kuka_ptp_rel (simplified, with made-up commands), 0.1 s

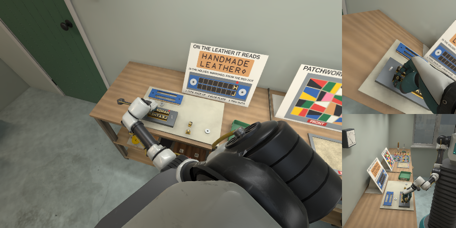R joints 15 -7 76 -36 -67 64, 520 -250 46, 9 6 -99, 58 -82 0, 5, tips 16 33 124, 16 60 125, 7 45 63, -10 43 56, -22 42 51. Torso joints 447. Base. Head -38 55. Camera 48 -48 739, 45 -36 -82, -62 -78 0

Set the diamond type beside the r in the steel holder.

PTP_REL {A1 -0.03, A2 0.01, A3 0.12, A4 0.03, A5 -0.07, A6 -0.07}
GRIP(0.0)
SET_thumb({thumb_x -0.4, thumb_y -4.5, thumb_z 1.5})
SET_index({index_x -1.0, index_y 3.4, index_z 1.8})
